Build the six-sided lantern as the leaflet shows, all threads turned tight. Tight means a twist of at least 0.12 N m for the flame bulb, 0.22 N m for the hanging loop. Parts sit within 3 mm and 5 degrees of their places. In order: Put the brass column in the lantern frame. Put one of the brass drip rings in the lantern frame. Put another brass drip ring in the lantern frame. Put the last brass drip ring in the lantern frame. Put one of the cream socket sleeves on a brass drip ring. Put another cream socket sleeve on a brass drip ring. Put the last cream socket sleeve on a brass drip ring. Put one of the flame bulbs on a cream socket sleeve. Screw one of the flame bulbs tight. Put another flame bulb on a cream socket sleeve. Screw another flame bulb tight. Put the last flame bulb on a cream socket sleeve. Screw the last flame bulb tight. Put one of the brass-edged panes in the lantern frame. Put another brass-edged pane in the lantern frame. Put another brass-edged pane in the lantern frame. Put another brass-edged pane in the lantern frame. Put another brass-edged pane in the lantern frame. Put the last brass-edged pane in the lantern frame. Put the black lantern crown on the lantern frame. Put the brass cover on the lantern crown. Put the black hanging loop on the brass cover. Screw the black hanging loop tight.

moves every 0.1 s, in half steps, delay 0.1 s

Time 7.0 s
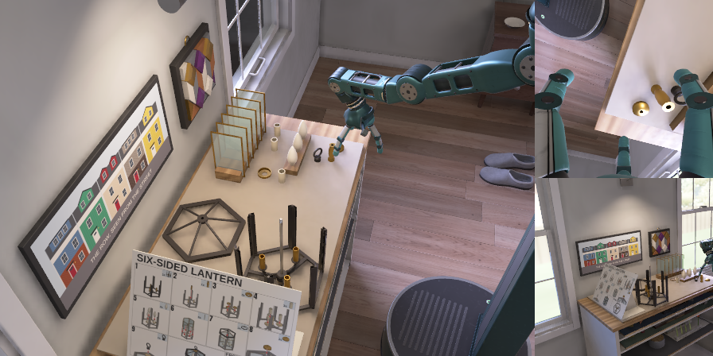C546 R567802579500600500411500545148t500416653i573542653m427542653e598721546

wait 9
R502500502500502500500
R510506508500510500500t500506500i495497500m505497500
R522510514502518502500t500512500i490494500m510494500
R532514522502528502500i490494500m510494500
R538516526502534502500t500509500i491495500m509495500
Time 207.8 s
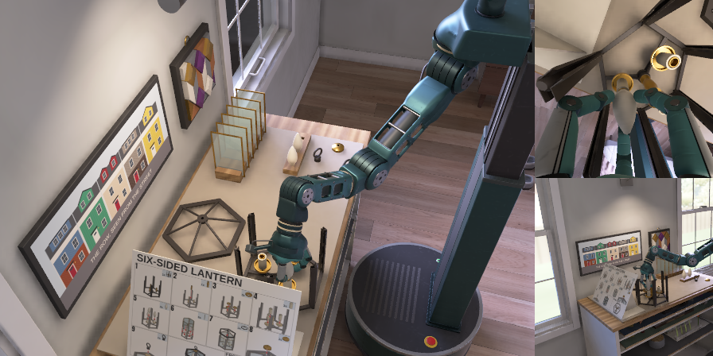C546 R506790443499600505532496595033t500475652i522513652m479512652e561753496

R500500500502430496500
R500500502502406496500
R498500500500400494500
R500500500500420494500
R500498500498460498500
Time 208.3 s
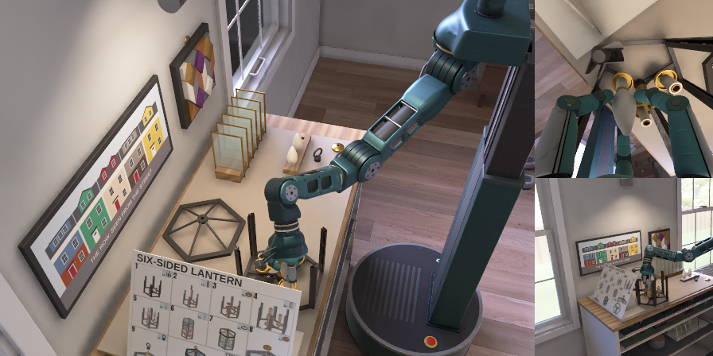C546 R506790443499600506464494593034t500474652i522513652m478513652e553738495

hold
hold
R500500500500500500500
R500500500
Rt500505500i497498500m504498500
R500500500500502500500
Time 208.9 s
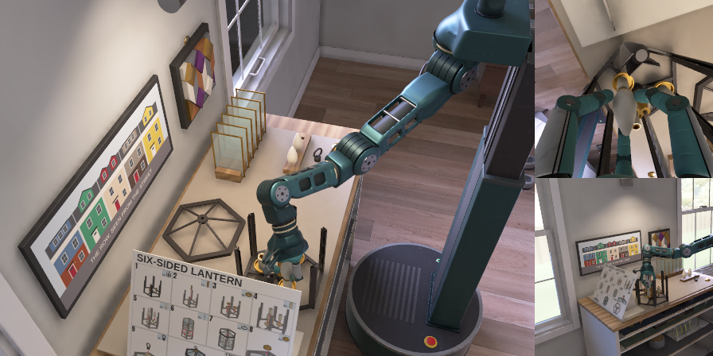C546 R506790443499600505455495589034t500475652i522513652m478512652e553737495

R500500500500504500500t500505500i497498501m499500500
Rt500502499i498499499m503498499
R500502502500520500500t500505497i494496497m508496496
R498502502500558502500i493496496m509495496
R500500500500588506500t500506497i492496496
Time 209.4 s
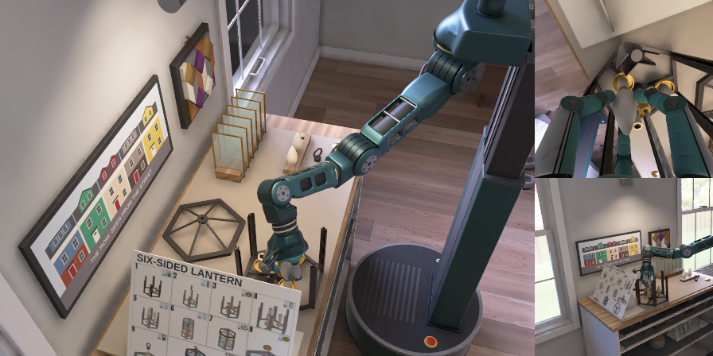C546 R506790443499600505466495594030t500477652i521512652m480512652e555742496

R500500500500602506500t500507497m509495496
R500500500498588506500t500508497i491495496m510494496
R500500500498548504500i490495496
hold
R500500500500502500500
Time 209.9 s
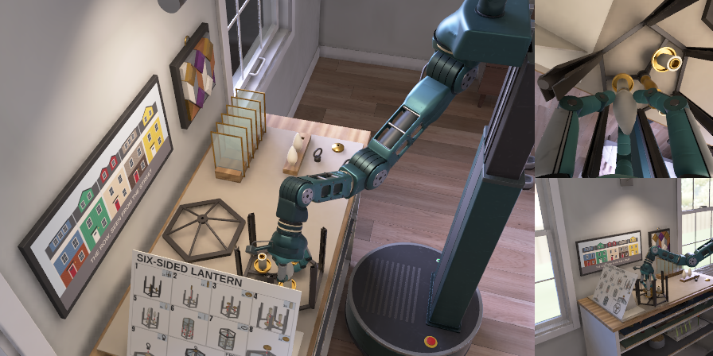C546 R506790443499600505533496594030t500477652i521512652m480511652e562753497

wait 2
Rt500505499i494497498m506497498
R500500502500498500500t500501500i499499500m501499500
Rt500499500i501500500m499500500
R500500500502492500500t500498500i501501500m499501500
R500500500502456498500
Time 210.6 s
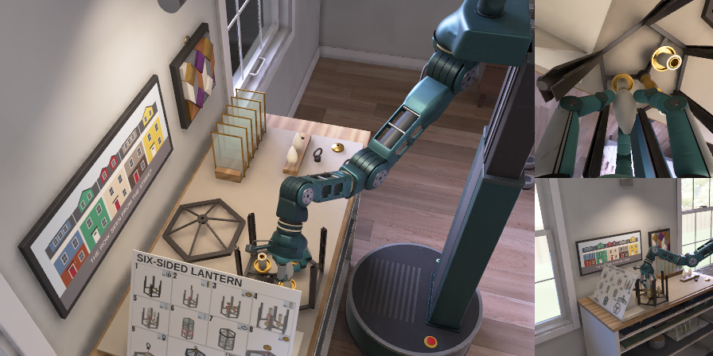C546 R506790443499600505532496595032t500476653i522513652m479512652e561752496

R500500502502418496500i501501500m499501500
R498500502500402494500
R498500500500404494500
R500498498498434496500t500500499i499500499
R502498500498474498500
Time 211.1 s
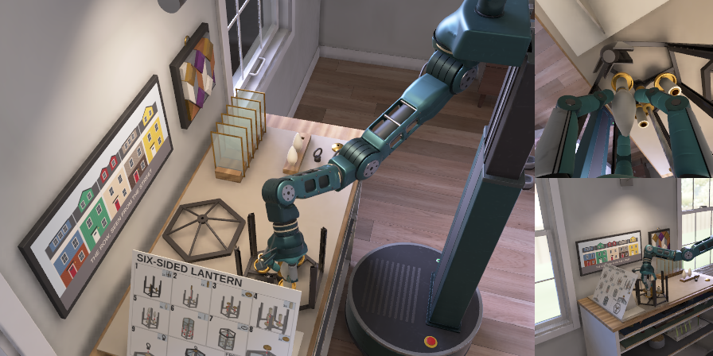C546 R506790443499600505460495591035t500475653i523513652m478513652e553737495

hold
hold
hold
hold
Rt500503501i498499501m503498500
R500500500502502500500m504498500
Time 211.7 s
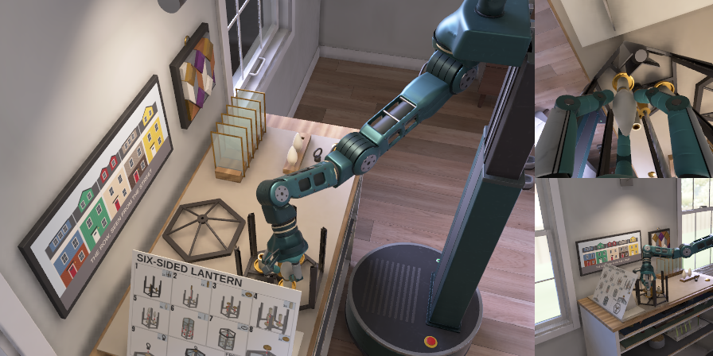C546 R506790443499600505455495589034t500475652i522513652m478513652e552737495

R500500500502504500500t500504501i498499501
R500500500500510502500t500501499i499499499m502499499
R500502500500542502500t500504498i494497497m506497497
R500502502500576504500t500507496i490494495m510494495
R500500502498598506500t500508496m511494495
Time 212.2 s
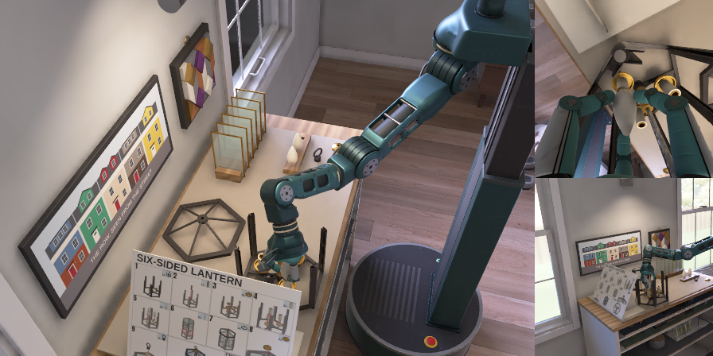C546 R506790443499600506484494599030t500477652i521512652m480512652e556745496

R500500500498600506500
R500500500498568504500t500508497
hold
hold
R500498500500500500500
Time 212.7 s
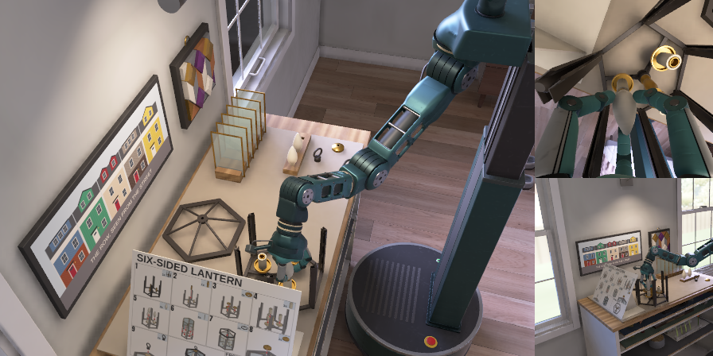C546 R506790443499600505533496594030t500477652i520512652m480511652e561753497

hold
Rt500506498i493495497m507496497
Rt500502499i497498499m503498499
R500500500500498500500t500499500i501500500m499500500
Rt500499500i501501500
R500500500500494500500t500499500i501501500m499501500
R500500500502460498500
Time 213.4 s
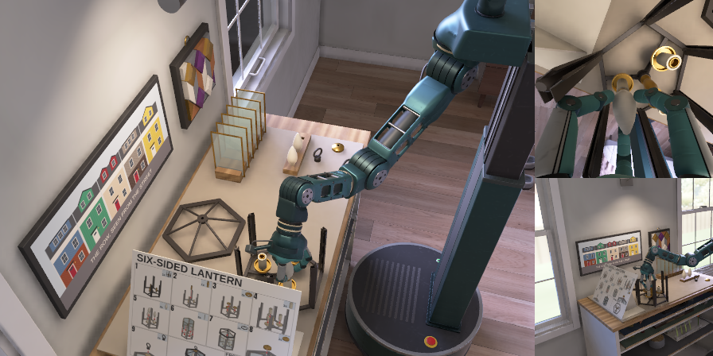C546 R506790443499600505531496595033t500475652i522513652m479512652e561752497

R500500502502420496500
R500500502500404494500
R498500500500404494500
R500498500500430496500
R502498500498470498500
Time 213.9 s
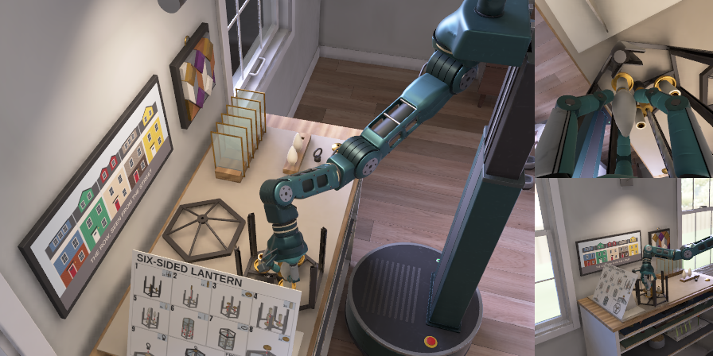C546 R506790443499600505457495590034t500475652i522513652m478513652e553737495

hold
R500500502500500500500
hold
Rt500504500i497498500m503498500
R500500500500502500500
R500500500500504500500t500501500
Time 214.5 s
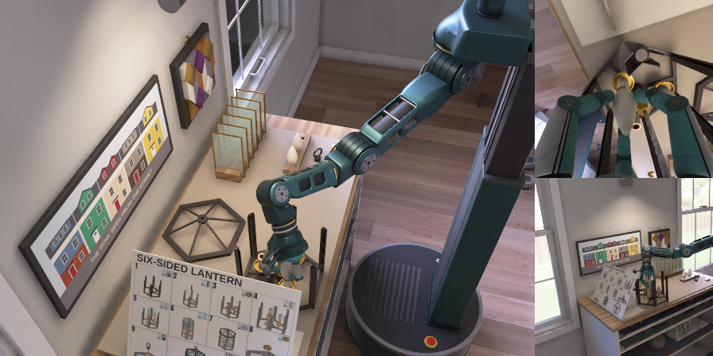C546 R506790443499600505455495589032t500476653i522512652m479512652e552737495

R500500500500506502500t500501499i498499499m502499499
R500502500500532502500t500505498i494496497m506497497
R500502500500568504500t500509496i490494495m510494495
R500500500500592504500
R500500500500602506500
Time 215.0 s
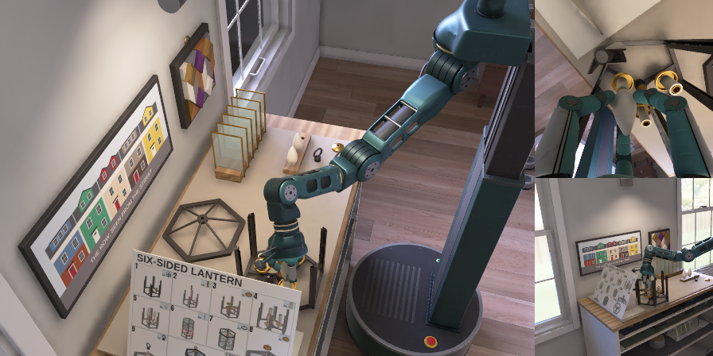C546 R506790443499600505497495600030t500477652i520512652m480511652e558748496

R500500500498580504500t500508497
R500500500498538502500
hold
hold
Rt500505498i493496497m507496497
R500500500500498502500t500502499i498499499m502499499
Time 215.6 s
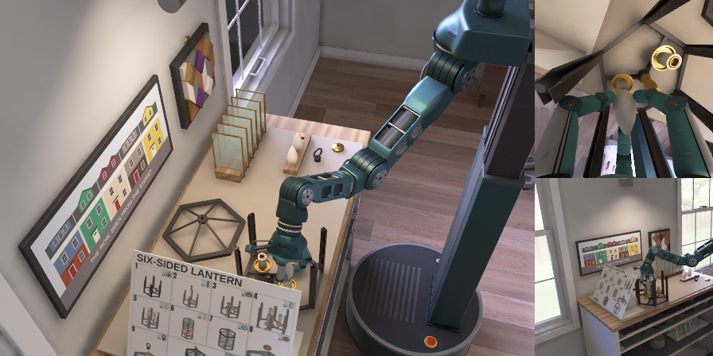C546 R506790443499600505533496594029t500477652i520512652m480511651e561753496

Rt500499500i501500500m499500500
R500500500500492500500t500499500i501501500m499501500
R500500500502456496500t500499500
R500500502502418496500
R498500502500402494500
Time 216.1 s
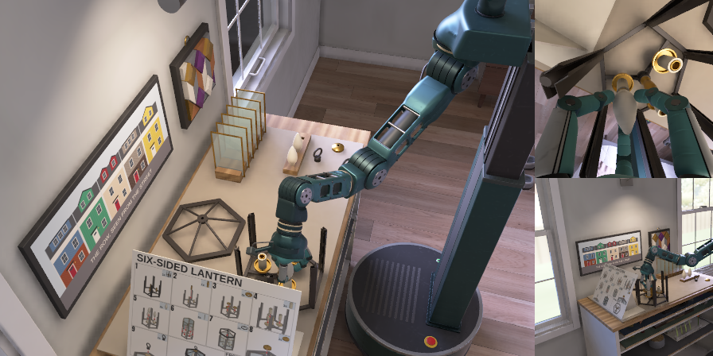C546 R506790443499600506511494599033t500475652i522513652m479512652e558749496

R498500500500402494500
R500498500500434496500
R502498500
R502500500500496500500
R500500500
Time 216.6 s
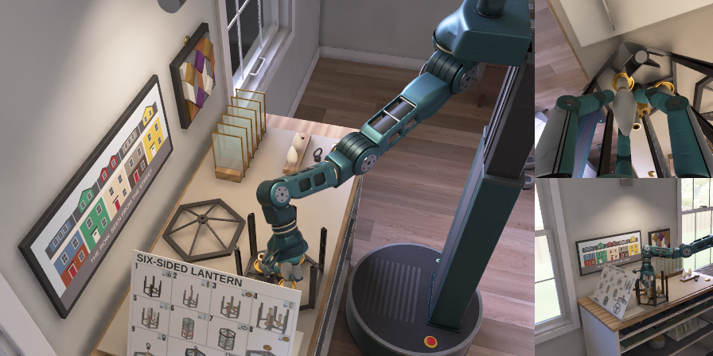C546 R506790443499600505455495589034t500475652i522513652m478513652e553736495

hold
Rt500500501i501501501m500500501
Rt500504501m503498501
R500500500500502500500
R500500502500504500500t500505500m501499500
R498500502500506500500t500503498i496498498m504498498
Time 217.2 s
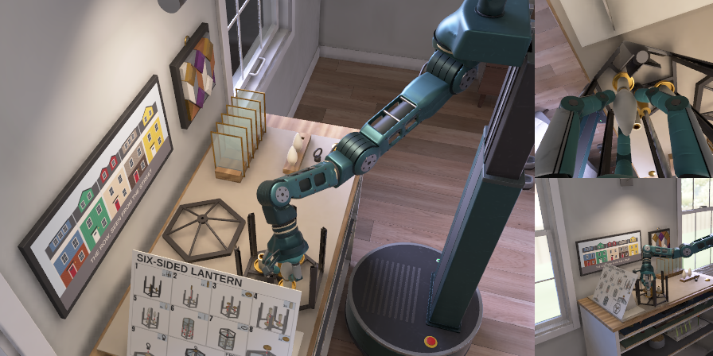C546 R506790443499600505456495590033t500477653i523514653m479512653e553737495

R498502502500532502500t500506497i491495497m508495496
R498502502500568504500t500504498i494497498m506497498
R500500500498592506500t500505498m505497498
R500500500498602506500t500506497i495497498m506496497
R500500500498578504500t500507497i494496498m507496497
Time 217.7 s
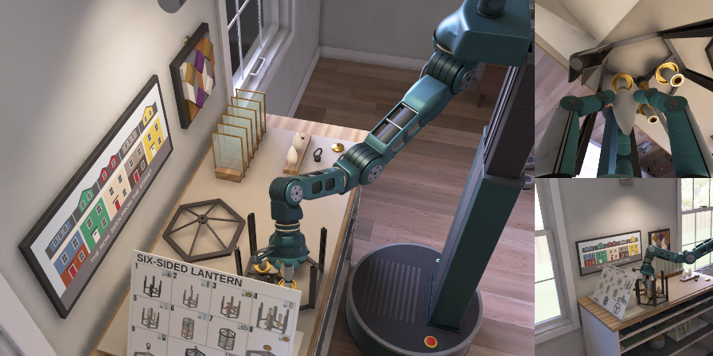C546 R506790443499600505517495598031t500477653i521512652m480512652e560751497

R500500500498536502500t500508497i493496497m508495496
Rt500507497i494496497m507496497
hold
Rt500506498m506496498
Rt500503499i497498499m503498499
Rt500499500i500500501m501500500
Ri501501500m499500500
R500500500502498500500t500498500i501501500m499501500
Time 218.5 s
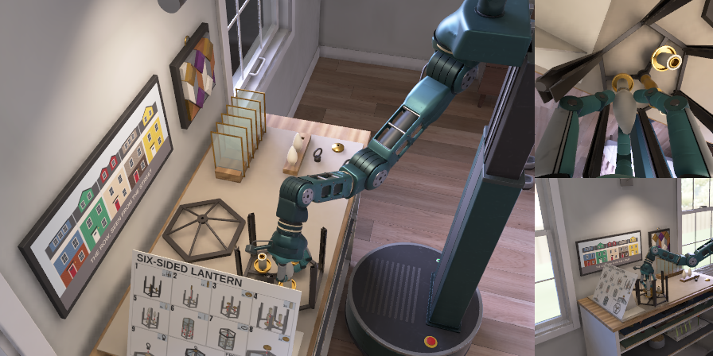C546 R506790443499600505532496595032t500476653i522513653m479512652e561753497

R500500500502472498500m499501500
R500502500502430496500i501501500
R500502502500406496500
R498498502500402494500t500499500
R500498500500420494500i499500500
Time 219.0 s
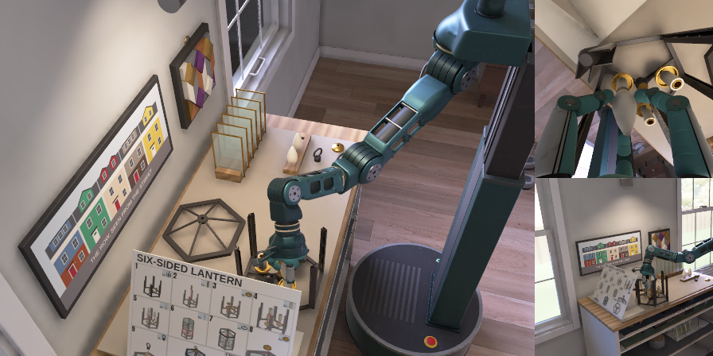C546 R506790444499600506465494593035t500474653i523513652m478513652e555742496

R500498498498458498500
R500500500m499500500
hold
hold
hold
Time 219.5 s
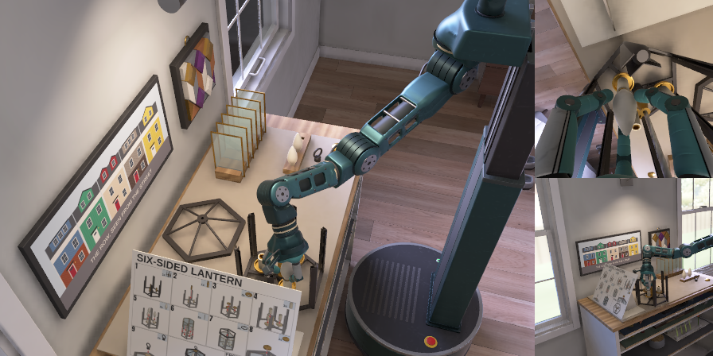C546 R506790443499600505455495589035t500474653i522513652m478513652e553737495

Ri501500500
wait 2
Rt500506500i496498500m504498500
hold
Rm504498500
Rt500503499i497498499m504498499
R498502502t500509496i489494495m511493495
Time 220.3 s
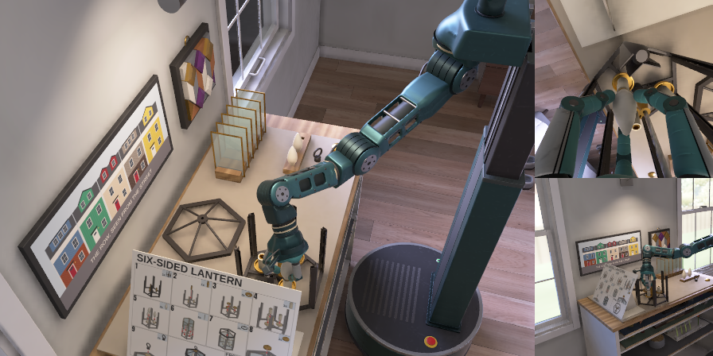C546 R506790443499600505455495589031t500477653i521512653m479512653e553737495

Rt500515492i482490490m519489490
R498502500500514500500t500517491i480488489m521488488
R498502500500542502500t500517492
R498502502500562504500
R500502502500570504500t500516493
R500502500498572504500m519489489
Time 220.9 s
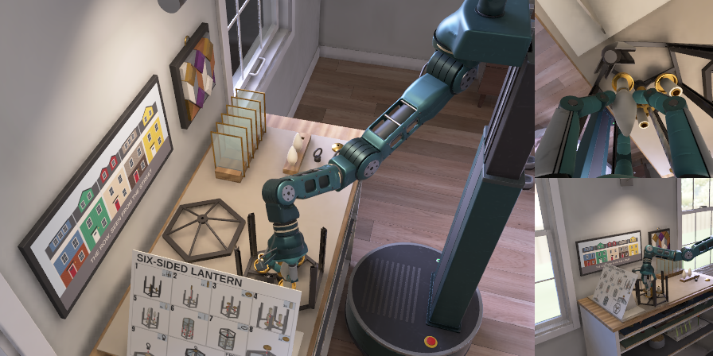C546 R506790443499600505486495599028t500478652i520511652m481511652e557747496

R500502500498572504500
R500502500498558504500
R500502500500530502500
hold
hold
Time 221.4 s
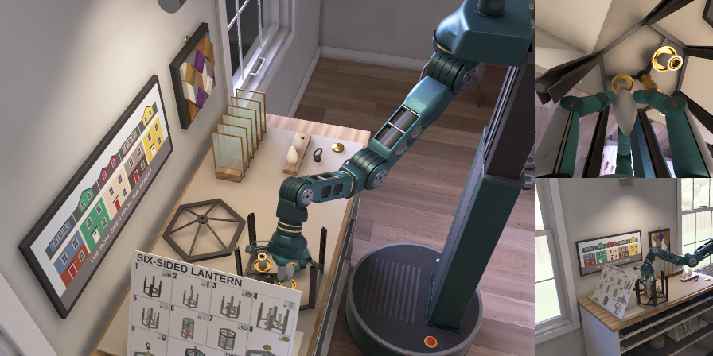C546 R506791443499600505533496594028t500478652i520511652m481511652e561753497

Rt500513494i484491492m515491492
Rt500505498i494496498m506496498
R500500502t500499500i501500500m499500500
R500500502500492500500t500499500
R498500502502456498500t500499500i501501500m499501500
R498500502502418496500t500499500
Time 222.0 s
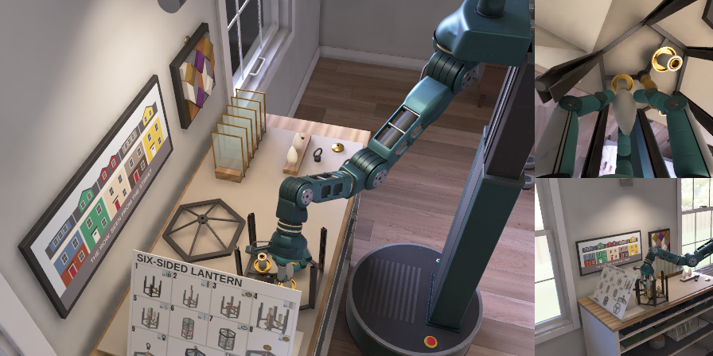C546 R506791444499600506511494599033t500475653i522512652m479512652e560751497

R500500500500402494500
R500498500500404494500
R500496500498434496500t500501499
R500498500498472498500
R500500500
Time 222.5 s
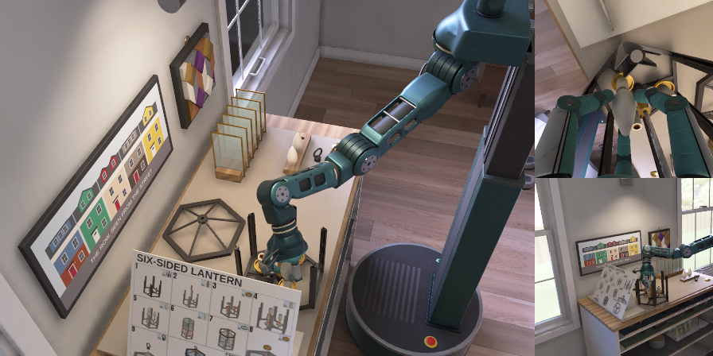C546 R506790444499600505455495589034t500475652i522513652m478512652e552736495

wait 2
Rt500504500i496498500m503498500
hold
Rt500499500i499499500m499500500
Rt500503498i494497497m506497497
Rt500510495i486492493m513492493
Rt500513495i484491492m516490492
R500500500500522502500t500510496i487492493m513492494
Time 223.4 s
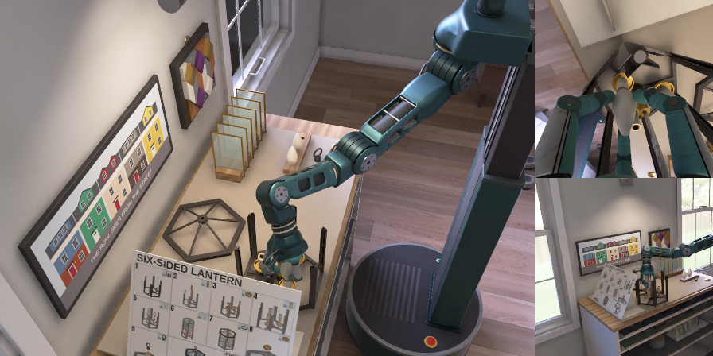C546 R506790444499600505455495589030t500477651i520511652m480512651e552736495

R500502500500550504500t500510496
R500502500500566504500i486492493m514492494
R500502500500570504500t500512495i484491492m516491492
R500502500498572504500t500514494i482490490m517490491
R500502500498572504500i482489490m518489491
